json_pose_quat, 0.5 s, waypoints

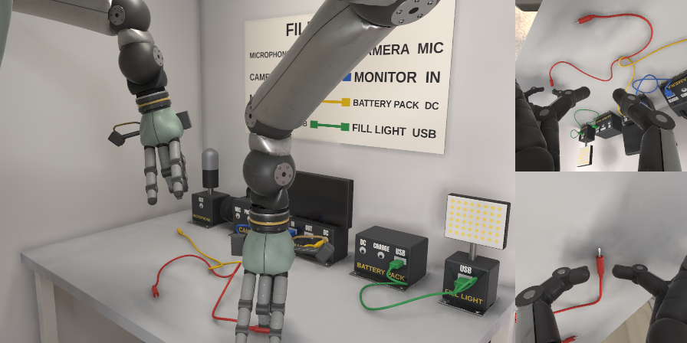R 501 -66 28, 1 0 -100, -85 -52 -1, 25, tips 0 -23 129, 23 103 129, 0 21 131, -23 103 129. L 524 174 195, 17 -19 -97, 77 64 1, 29, tips 0 24 145, 23 -102 130, 0 -22 147, -23 -102 129. Base. Camera -16 -510 395, 73 66 -20, 67 -74 0
{"right": {"position": [0.501, -0.066, 0.028], "rotation": [0.002, -0.873, 0.488, -0.004], "gripper": 0.025, "thumb": [0.000, -0.023, 0.129], "index": [0.023, 0.103, 0.129], "middle": [0.000, 0.021, 0.131], "ring": [-0.023, 0.103, 0.129]}, "left": {"position": [0.524, 0.174, 0.195], "rotation": [0.120, 0.422, 0.897, -0.049], "gripper": 0.029, "thumb": [0.000, 0.024, 0.145], "index": [0.023, -0.102, 0.130], "middle": [0.000, -0.022, 0.147], "ring": [-0.023, -0.102, 0.129]}, "base": [0.000, 0.000, 0.000]}

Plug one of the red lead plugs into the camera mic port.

{"right": {"position": [0.502, -0.068, 0.027], "gripper": 0.026, "thumb": [0.000, -0.022, 0.129], "ring": [-0.023, 0.102, 0.129]}, "left": {"position": [0.525, 0.172, 0.194], "thumb": [0.000, 0.025, 0.145], "index": [0.023, -0.103, 0.129], "ring": [-0.023, -0.103, 0.130]}}
